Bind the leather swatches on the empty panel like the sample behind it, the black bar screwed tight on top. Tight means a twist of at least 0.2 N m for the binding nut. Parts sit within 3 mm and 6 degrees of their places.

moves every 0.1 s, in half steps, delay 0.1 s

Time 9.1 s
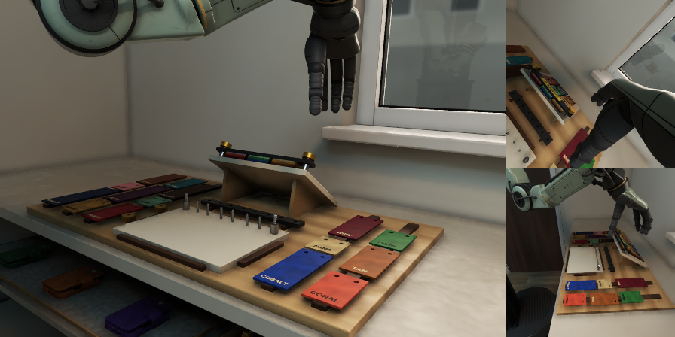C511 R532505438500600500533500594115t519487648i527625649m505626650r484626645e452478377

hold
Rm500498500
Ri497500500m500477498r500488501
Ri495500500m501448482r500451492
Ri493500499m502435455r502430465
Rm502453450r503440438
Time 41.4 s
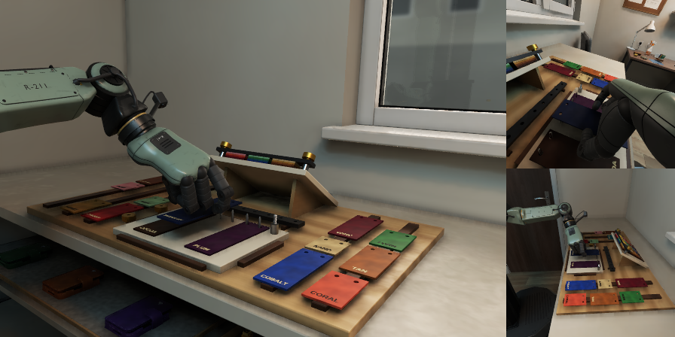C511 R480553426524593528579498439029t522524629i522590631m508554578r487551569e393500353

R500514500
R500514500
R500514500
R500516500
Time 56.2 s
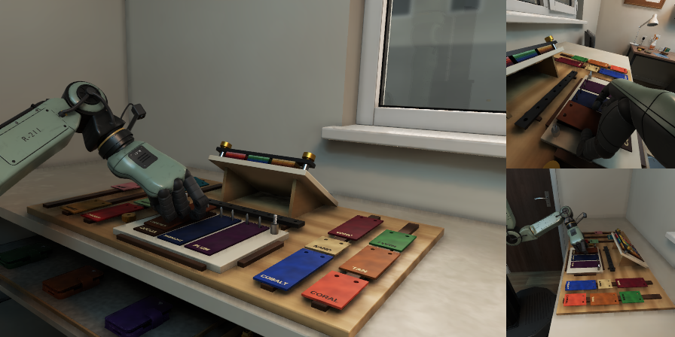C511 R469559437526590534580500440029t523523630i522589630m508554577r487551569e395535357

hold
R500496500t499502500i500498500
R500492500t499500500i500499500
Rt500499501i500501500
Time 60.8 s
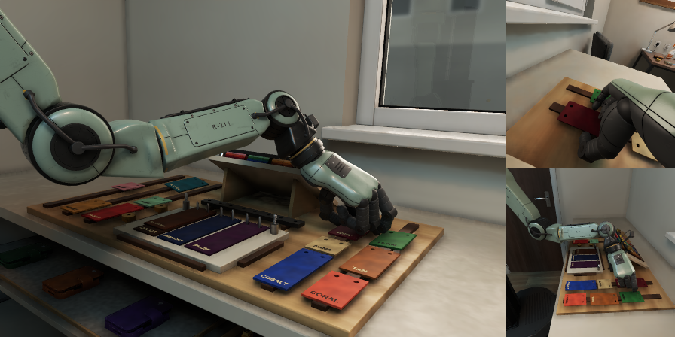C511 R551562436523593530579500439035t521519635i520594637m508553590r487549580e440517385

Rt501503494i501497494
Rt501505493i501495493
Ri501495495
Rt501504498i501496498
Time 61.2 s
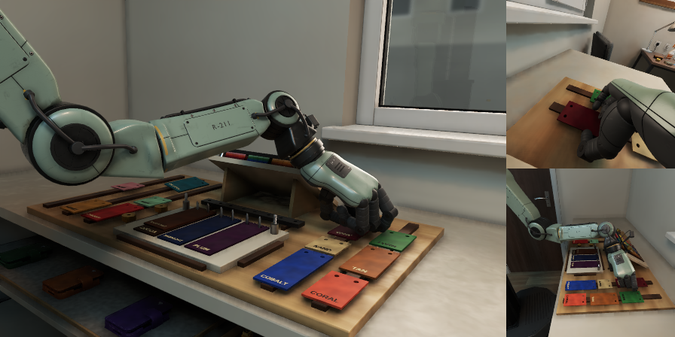C511 R551562436523593530579500439030t522523629i522590631m508553590r487549580e440517385

Rt500501501i500500499
Rt499500502i500498499m500500499r500500499
Rt499502502i500497499m500499496r500500496
hold
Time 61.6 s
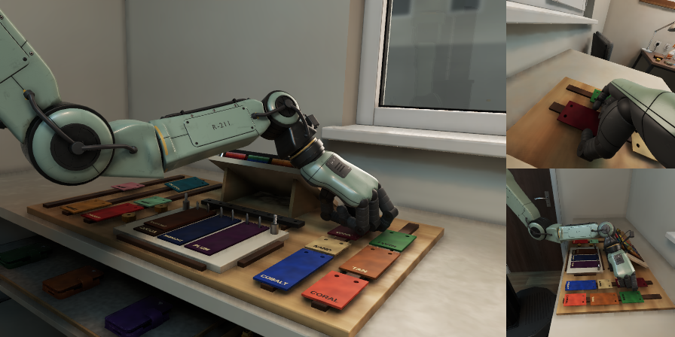C511 R551562436523593530579500439029t521523630i522589630m508553589r487549579e440517385

Rt501504498i501497499m500500496r500500496
Rm500500496r500500497
Rm500500496r500500497
Rm500500496r500500497
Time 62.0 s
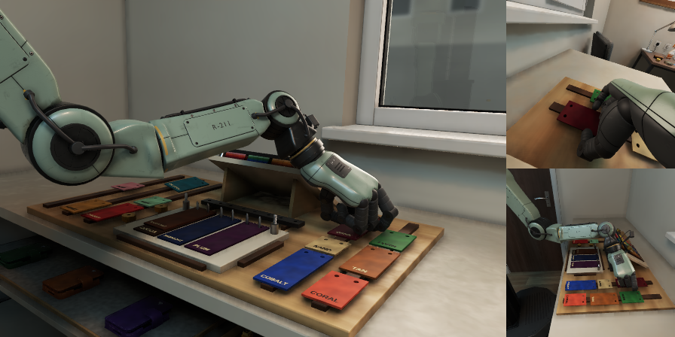C511 R551562436523593530579500439028t522523630i522589630m508552584r487549574e440517385

Rt500503499i500496499m500500496r500501497
R500496500
R500490500m500501498r500501498
R499478499
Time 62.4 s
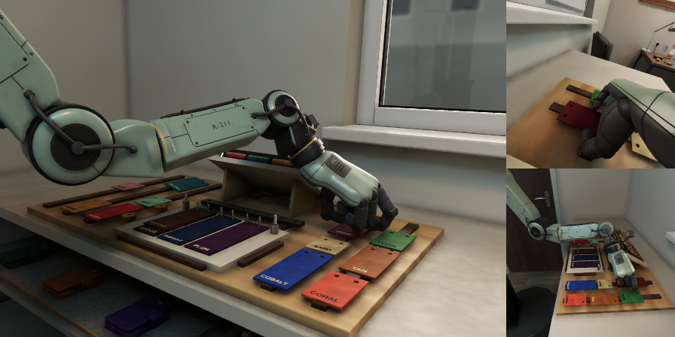C511 R551561436523593530579500439028t522523630i522589630m508552579r487550571e440517385

R496464499
R483456495
R461456490
R436466481
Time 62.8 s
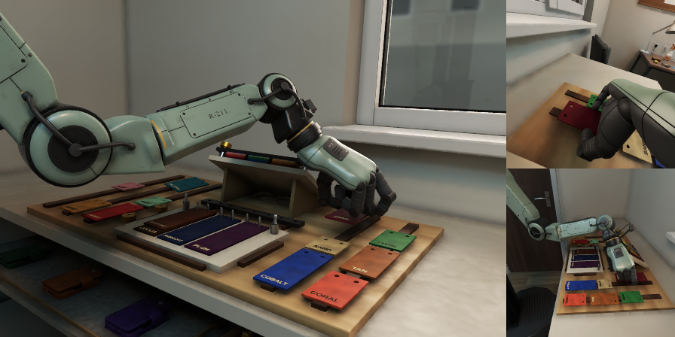C511 R548553435523593530579500439029t522523630i522589630m508553578r487550570e439518385

R418482475
R405498472
R400502471
R403502471
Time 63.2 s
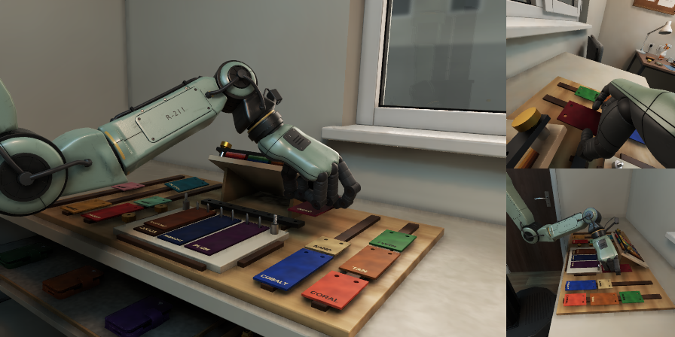C511 R529550429523593530579500439029t522523630i522589630m508553578r487550570e427525379

R403502471
R405502472m500500499r500501499
R413502474
R426502478
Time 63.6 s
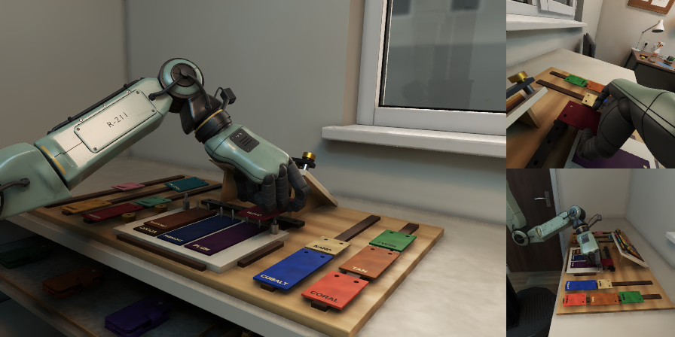C511 R508550423523592530579500439029t522523630i522589630m508553578r487551569e411532369

R438502483
R452502487
R467504489
R478504494
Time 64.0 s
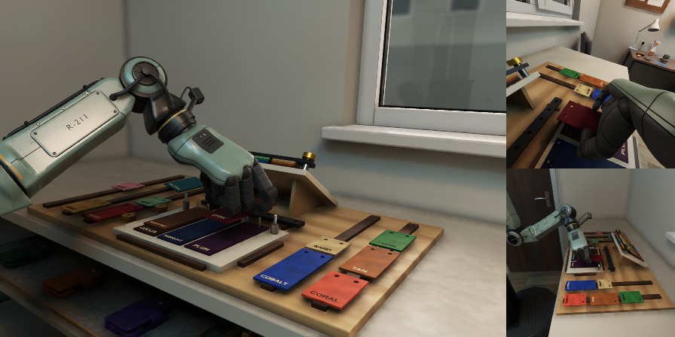C511 R496550419523593530579500439029t522523630i522589630m508553578r487551569e402534362

R489504498
hold
hold
hold
hold
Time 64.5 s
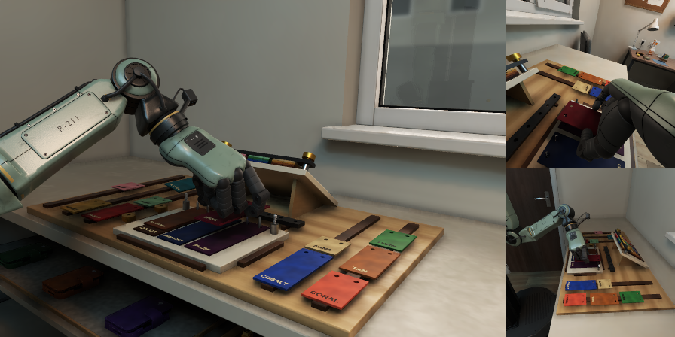C511 R494551419523593530579500439029t522523630i522589630m508553578r487551569e400534360

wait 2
R499510499499498499500
R500518497
R500518497
R500512500
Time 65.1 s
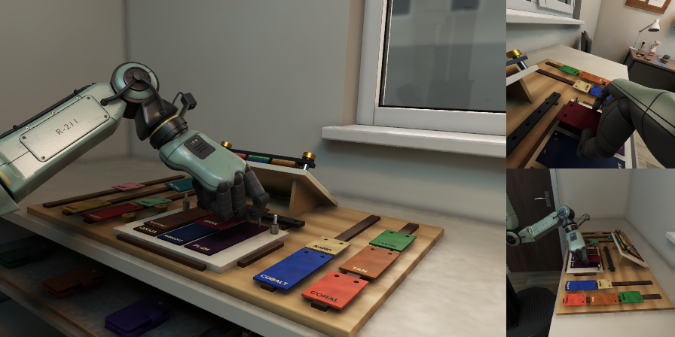C511 R494553418523593529580499440029t522523630i522589630m508553578r487551569e399535359

R500512500
R500514500
R500514500
R500514500
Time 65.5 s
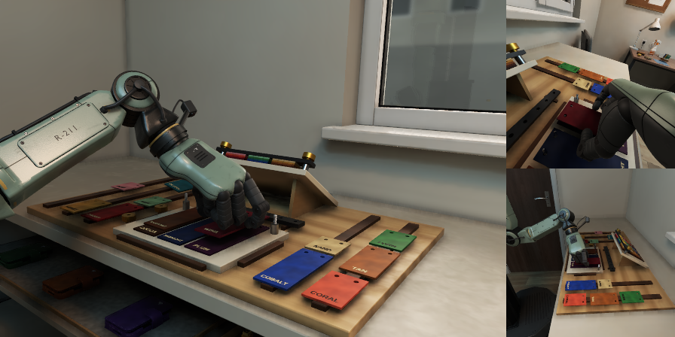C511 R494556418523593529580499440029t522523630i522589630m508553578r487551569e398535358

R500514500
R500512500
R500508500
hold
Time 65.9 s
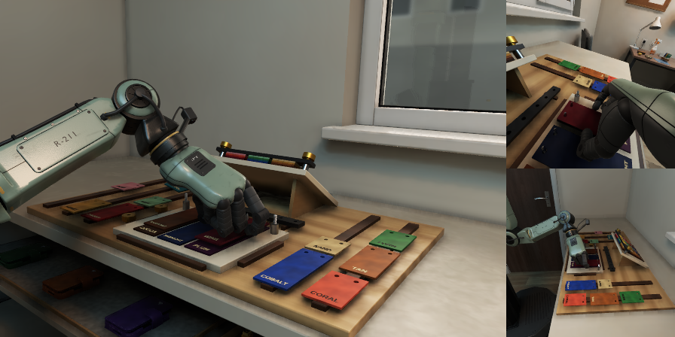C511 R494559418523593530580499440029t522523630i522589630m508553578r487551569e398535358

hold
hold
R500496500t500502500i500498500
R500494500t501500500i500499500
R500494500t500499501i500501500
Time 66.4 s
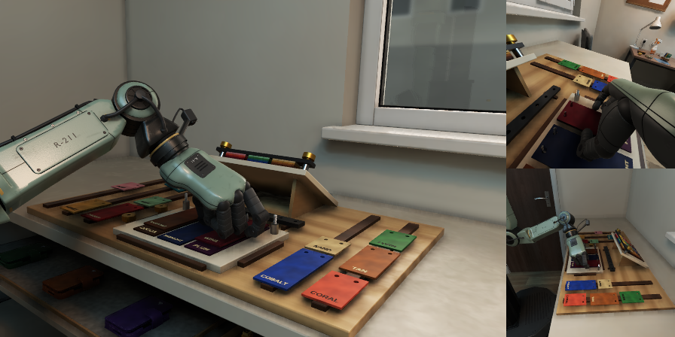C511 R494559418523593529580499440029t522523630i522589630m508553578r487551569e397535358

Rt499499502i500501501
Rt499498503i500502502
Ri499502504m500499505r500499504
Rm500500507r500499506
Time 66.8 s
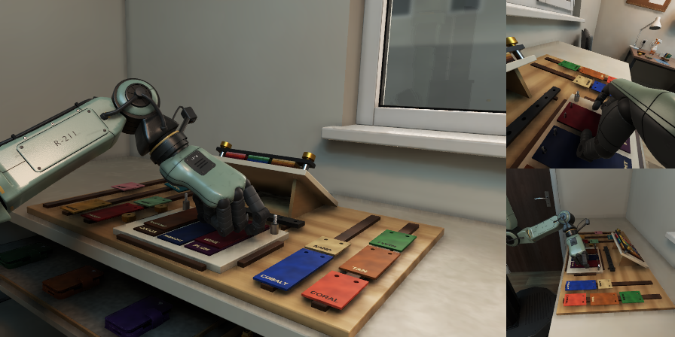C511 R494558418523593530580499440031t522522632i522591632m508553578r487551569e398535358

R500502500m500499508r500499507
Rm500500507r500499506e497490497
Rt499499500r500499504e496480496
Rr500499503e494472495
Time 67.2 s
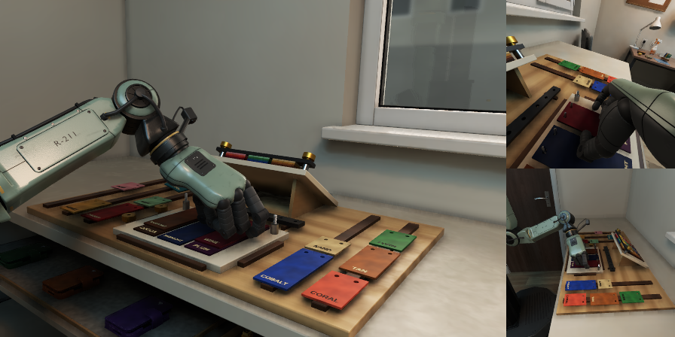C511 R494559418523593529580499440032t522521633i521592635m508552586r487549577e397534358

R499502499m500500501e493468493
Rm500500501e493464493
Re494462495
Re494460495
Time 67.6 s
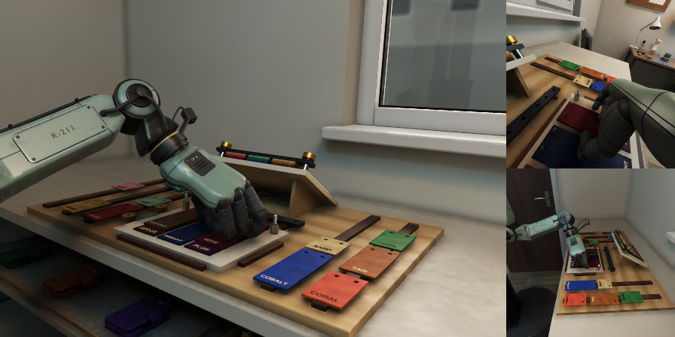C511 R494559418523593529580499440033t521520633i521592635m508552589r487548579e396527356

Re496462496
R500500500e496466496
Re497470497
R500498500e497476497
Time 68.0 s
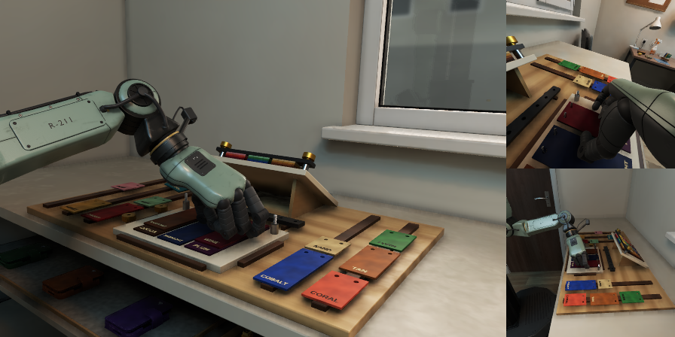C511 R494559418523593529580499440033t521520633i521592635m508552589r487548579e395519355

Re499484499
hold
hold
R500498500i500501500
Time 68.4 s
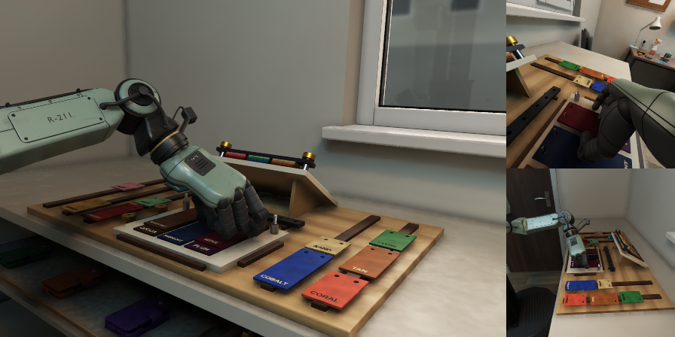C511 R494559418523593529580499440033t521520633i521592635m508552589r487548579e395515355

R500488500t500499502i500502502
R500478497
R506466490t500499502
R517462481
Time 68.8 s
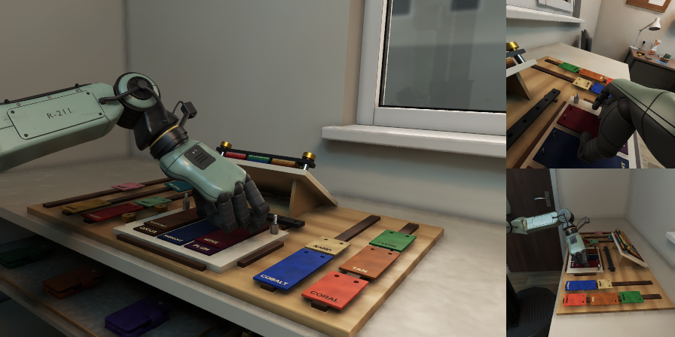C511 R494555418523593529580499440035t521519635i521594636m508552589r487548579e395515355

R533470463
R546484445
R555494431
R559498427
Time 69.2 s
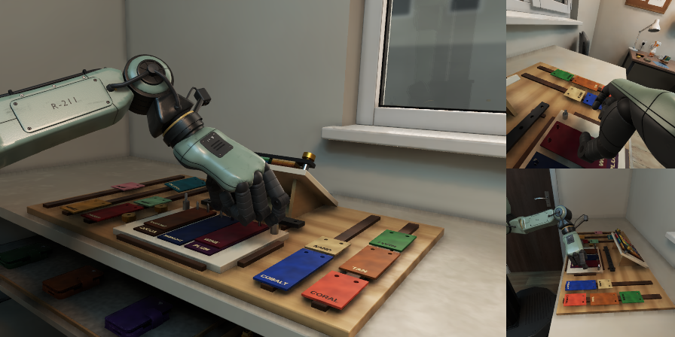C511 R502550408522593530580500440035t521519635i521594637m508552589r487548579e395515355

R555500431500502500500
R551504439
R541514451
R528522466
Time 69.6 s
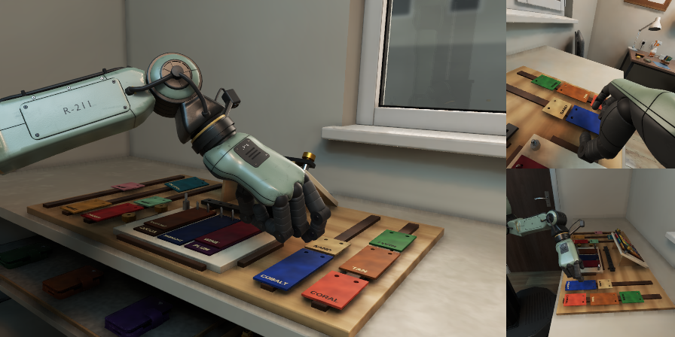C511 R514551394522593530580501440035t521519635i521594637m508552589r487548579e398515355

R513526482
R505524494
R501516499
R500508500
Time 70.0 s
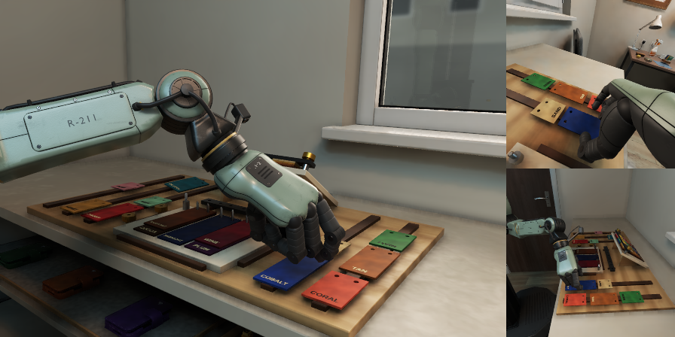C511 R517556390522593530580500440035t521519635i521594637m508552589r487548579e399515355

hold
hold
hold
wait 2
R500514500
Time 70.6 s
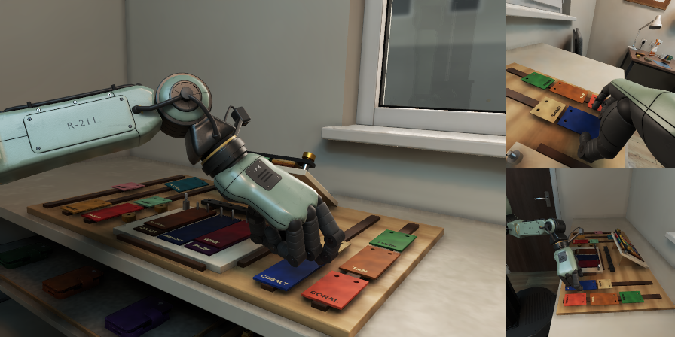C511 R517556390523593530580500440035t521519635i521594637m508552589r487548579e399515355

R499526499
R499522499
R500514500
R500510500
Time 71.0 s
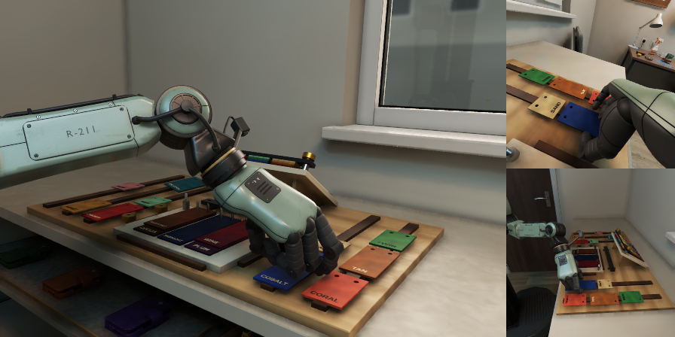C511 R517561390523593530580500440035t521519635i521594637m508552589r487548579e398515355

R500506500
hold
hold
Rt501504493i501496494
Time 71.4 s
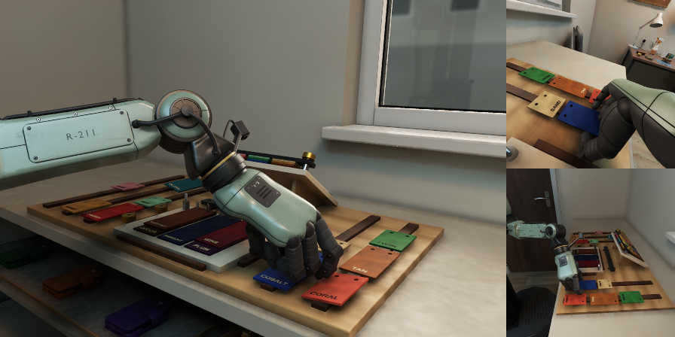C511 R517562390523593530580500440035t521519635i521594637m508552589r487548579e398515355

Rt501505493i501495494
Rt501505495i501495495
Rt501503499i501496499
Rt500498502i500501500
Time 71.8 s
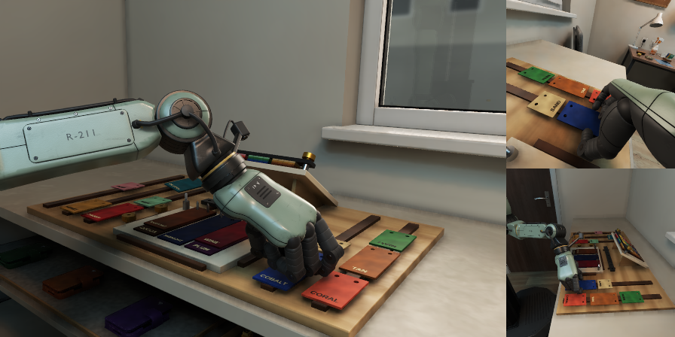C511 R517562390523593530580500440028t522523629i522589631m508552589r487548579e398515355

Rt499501502i500498500m500500498r500500499
Rt499502501i500497499m500499496r500500496
Rt500503500
Ri500497498m500500496r500500496
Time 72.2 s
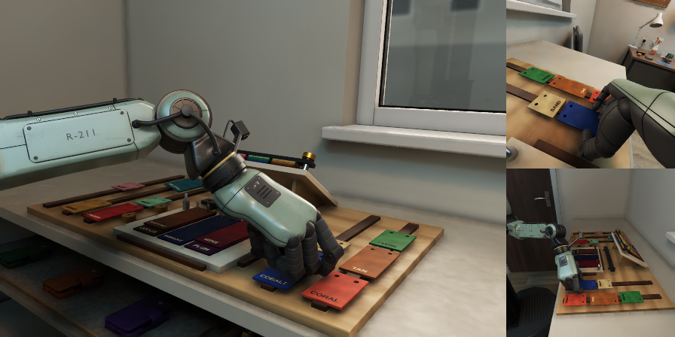C511 R517562390523593530580500440028t521523631i522589631m508552587r487549577e398515355

Rt501503497i501496498m500500496r500500497
Rm500500496r500500497
Rt500504498m500500496r500501497
Rm500500497r500501497
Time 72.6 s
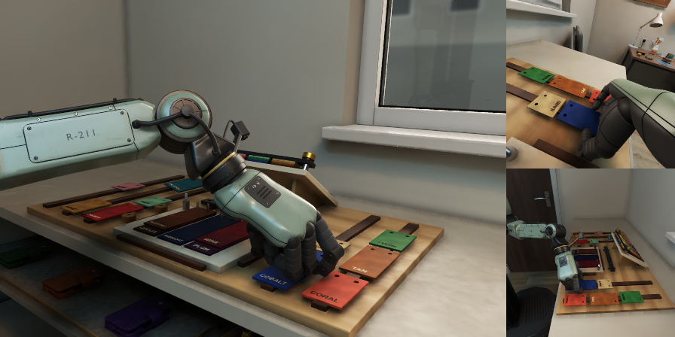C511 R517562390523593530580500440028t522523630i522589630m508552582r487549573e398515355

hold
Ri500496499m500501498r500501498
R500496500
R500488500
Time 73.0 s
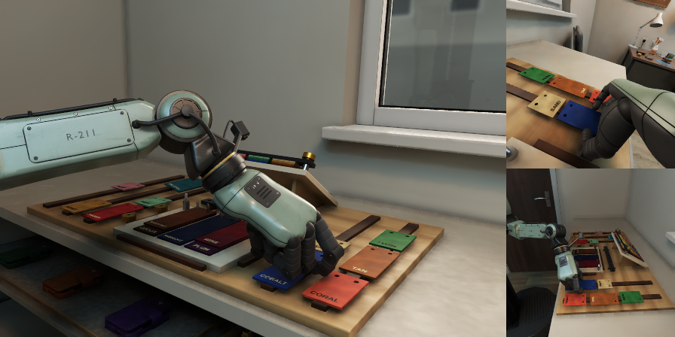C511 R517562390523593530580500440029t522523630i522589630m508552579r487550570e398515355

R500476500
R497462503
R487456515
R468456533
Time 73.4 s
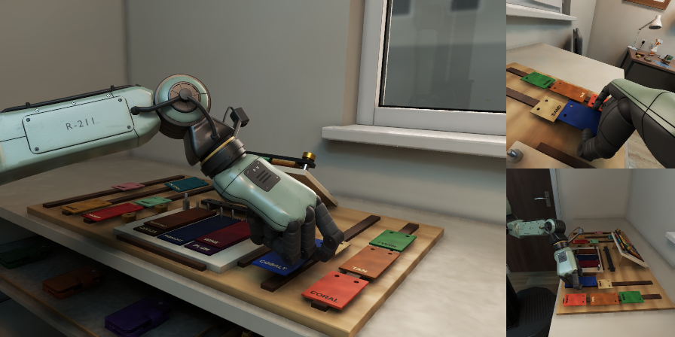C511 R516555391523593530580500439029t522523630i522589630m508553578r487550570e398515355

R451466553
R436484569
R428498578
R424502580
